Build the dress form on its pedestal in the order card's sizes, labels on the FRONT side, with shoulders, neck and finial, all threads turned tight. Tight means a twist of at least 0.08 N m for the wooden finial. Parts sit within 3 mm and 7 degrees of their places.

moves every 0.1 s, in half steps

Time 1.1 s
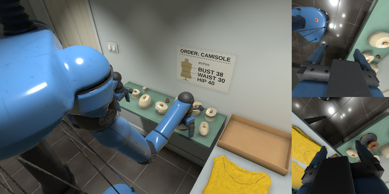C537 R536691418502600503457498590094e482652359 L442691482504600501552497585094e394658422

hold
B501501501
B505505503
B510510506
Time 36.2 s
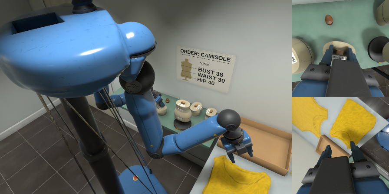C537 R582667355537593495407536490063e495658368 L509722514539588526557500418045e420658455

hold
L499498498500500500465
hold
L500500500
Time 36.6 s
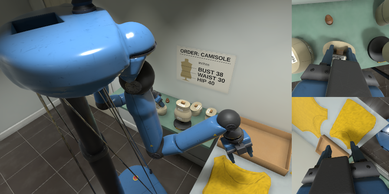C537 R582667355537593495407536490063e495658368 L509722514539588526557500418035e420658455

hold
hold
hold
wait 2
L500474500
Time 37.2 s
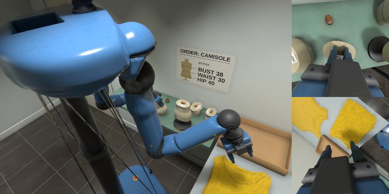C537 R582667355537593495407536490063e495658368 L509722514539588526557500418023e420658455

L500446500
L503420496500498500500
L505402493500496500500
L511394490500492500500
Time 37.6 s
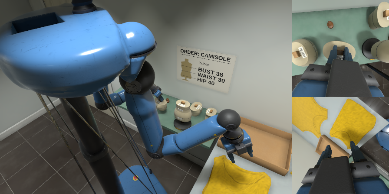C537 R582667355537593495407536490063e495658368 L509706513538588527558500419023e419657455

L519394484500490500500
L527396475500488500500
L535402464500488500500
L544410455500488500500
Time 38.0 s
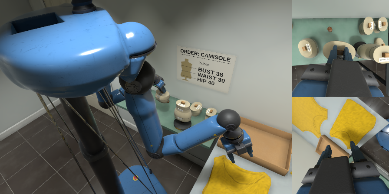C537 R582667355537593495407536490063e495658368 L514684508536588530565500424023e425658459

L552416448500486500500
L557424441499486498500
L562434436499488498500
L568448431500488500500
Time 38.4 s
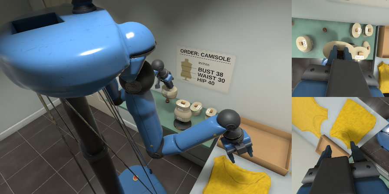C537 R582667355537593495407536490063e495658368 L527667496533588534572500431023e441658464

L569462426500488500500
L569482426499490498500
L562502434499492498500
L542518455
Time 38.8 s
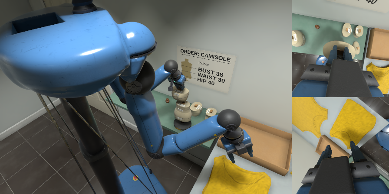C537 R582667355537593495407536490063e495658368 L542663481530588537578500437023e457654461

L521528476
L507520492498500501500
hold
L498498501
